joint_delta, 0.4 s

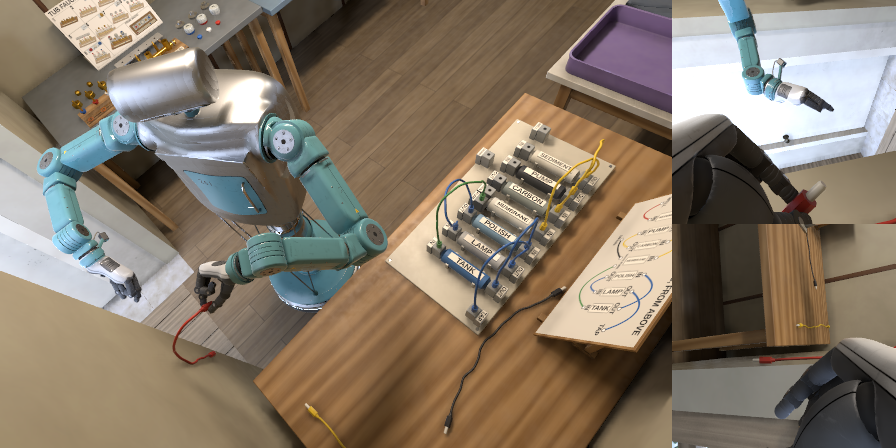R joints 60 68 -63 119 83 -44 -56, 470 -220 194, 53 -1 -85, 0 100 -1, 18, tips 15 24 124, 15 70 125, 7 43 74. L joints 52 43 -15 120 92 -76 -71, 471 157 387, 71 -33 -62, 35 93 -9, 3, tips 16 -34 124, 16 -59 126, 7 -45 62. Torso joints 359. Base. Camera 592 644 1147, -41 -29 -87, -25 95 -20

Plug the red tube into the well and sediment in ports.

R500500500500500500500499t500500500i500500500m500500500 L533488508537561473440497t502482494i503517493m500500500
